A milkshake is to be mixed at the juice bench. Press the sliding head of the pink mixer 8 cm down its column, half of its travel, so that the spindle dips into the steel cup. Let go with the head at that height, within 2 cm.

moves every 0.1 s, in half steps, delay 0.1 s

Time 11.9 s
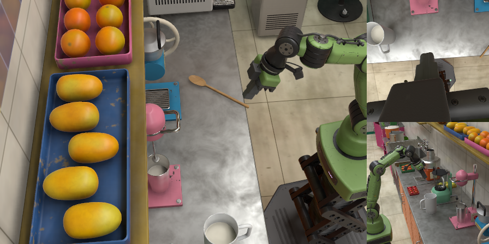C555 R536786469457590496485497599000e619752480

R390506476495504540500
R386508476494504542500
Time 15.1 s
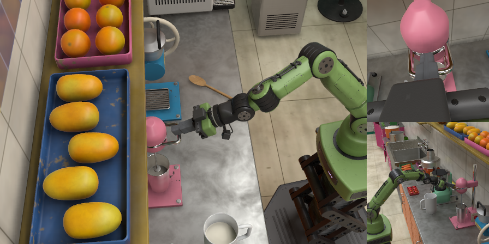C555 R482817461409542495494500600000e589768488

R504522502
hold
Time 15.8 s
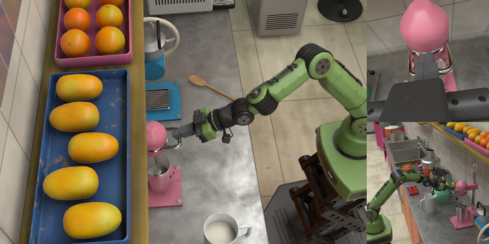C555 R483821461410543495494500600000e589769489

R584462509500500500540
R574476506500500498540
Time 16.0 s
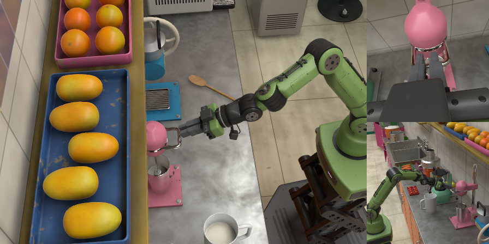C555 R490816461410543495494500600018e596763489

R554486505500500498540
R528494502500500500540
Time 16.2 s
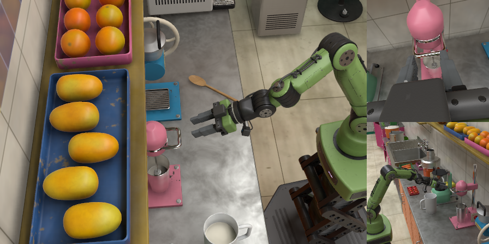C555 R499813462410543495494500600047e604759488

R510498501498500500533
hold
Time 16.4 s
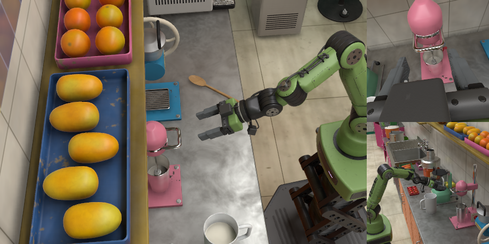C555 R502813462410543495494500600075e607757488

hold
hold
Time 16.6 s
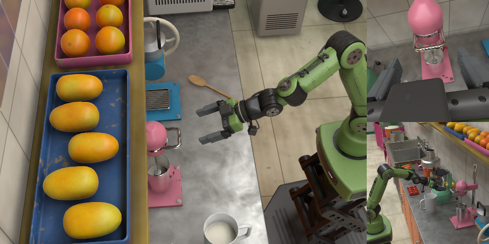C555 R502813462410543495494500600094e607757488

hold
R502496504
hold
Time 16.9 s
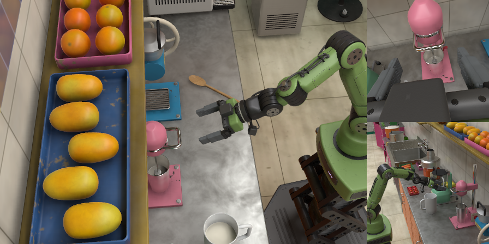C555 R502813462410544495494500600094e607757488

hold
hold
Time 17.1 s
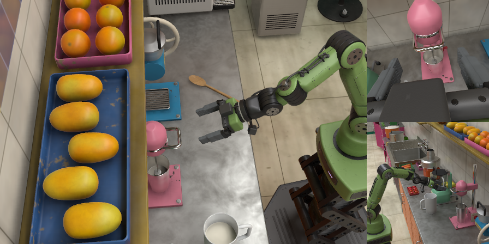C555 R502813462410544495494500600094e607757488

R504496500
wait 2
R502498502
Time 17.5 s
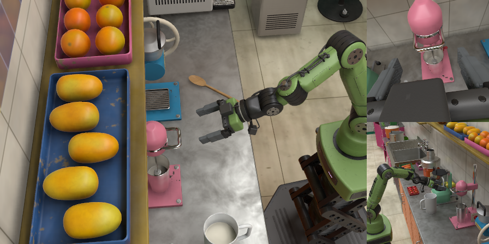C555 R502812462410544495494500600094e607757488

hold
hold
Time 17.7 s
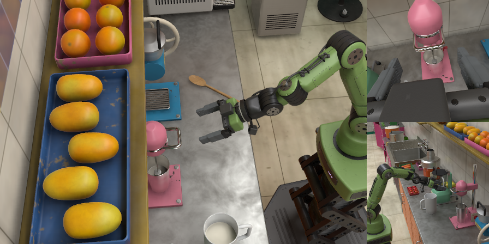C555 R502813462410544495494500600094e607757488

hold
hold
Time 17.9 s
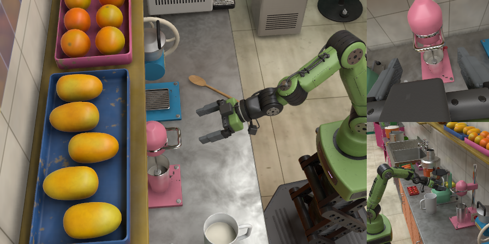C555 R502813462410544495494500600094e607757488

hold
hold
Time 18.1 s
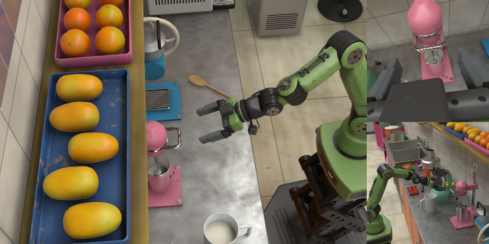C555 R502813462410544495494500600094e607757488

done
